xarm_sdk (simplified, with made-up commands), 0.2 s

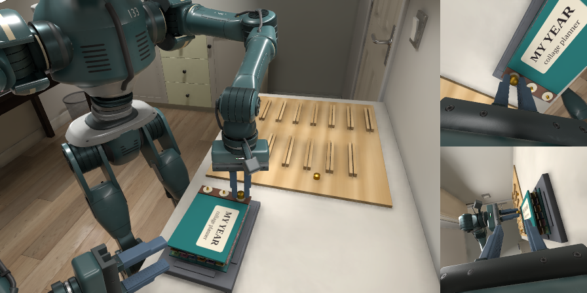R 556 -209 105, 7 99 -14, 5 -14 -99, 40. L 520 20 71, -1 0 -100, -71 -70 1, 15. Base. Camera 863 -327 521, -63 54 -56, 68 73 -6
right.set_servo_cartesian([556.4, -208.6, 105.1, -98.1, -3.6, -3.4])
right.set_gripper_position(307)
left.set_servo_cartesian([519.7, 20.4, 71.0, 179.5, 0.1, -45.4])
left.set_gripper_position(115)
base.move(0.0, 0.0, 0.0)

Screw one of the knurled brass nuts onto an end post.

right.set_servo_cartesian([557.1, -208.9, 104.6, -98.1, -3.5, -3.4])
left.set_servo_cartesian([522.1, 19.1, 69.0, 179.7, -0.5, -45.9])
left.set_gripper_position(1)
base.move(0.0, -0.1, 0.0)
